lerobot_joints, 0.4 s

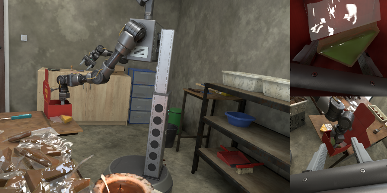R joints 53 30 -50 85 -63 16 1, 556 -57 355, -2 90 -43, 77 29 57, 54. L joints 30 -4 -7 54 2 -84 35, 583 184 57, -1 0 -100, 48 -88 0, 85. Torso joints 807. Base. Camera -340 1632 522, 21 -96 -19, -97 -23 10
{"right_j1.pos": 53.2, "right_j2.pos": 30.1, "right_j3.pos": -50.0, "right_j4.pos": 84.8, "right_j5.pos": -63.0, "right_j6.pos": 16.3, "right_j7.pos": 0.6, "right_grip.pos": 49, "left_j1.pos": 29.6, "left_j2.pos": -4.4, "left_j3.pos": -7.4, "left_j4.pos": 53.8, "left_j5.pos": 1.8, "left_j6.pos": -84.0, "left_j7.pos": 35.2, "left_grip.pos": 77, "t1.pos": 807.3, "forward.pos": 0.0, "left.pos": 0.0, "turn_left.pos": 0.0}

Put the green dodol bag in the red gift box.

{"right_j1.pos": 53.2, "right_j2.pos": 30.1, "right_j3.pos": -50.0, "right_j4.pos": 84.9, "right_j5.pos": -63.0, "right_j6.pos": 16.3, "right_j7.pos": 0.6, "right_grip.pos": 49, "left_j1.pos": 31.5, "left_j2.pos": -4.8, "left_j3.pos": -7.0, "left_j4.pos": 44.7, "left_j5.pos": 1.8, "left_j6.pos": -76.9, "left_j7.pos": 35.2, "left_grip.pos": 90, "t1.pos": 807.3, "forward.pos": 0.0, "left.pos": 0.0, "turn_left.pos": 0.0}
